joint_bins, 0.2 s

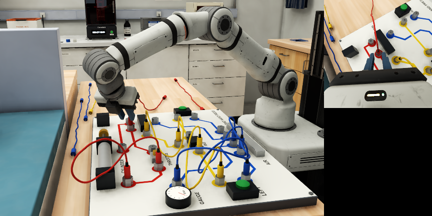R joints -23 51 59 -23 102 142, 632 149 77, -30 -55 -78, -88 47 1, 22. Torso joints 393. Base. Camera 701 1074 402, -18 -93 -31, -98 19 0

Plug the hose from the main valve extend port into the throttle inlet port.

125 125 118 124 133 101 51 128 128 128 128
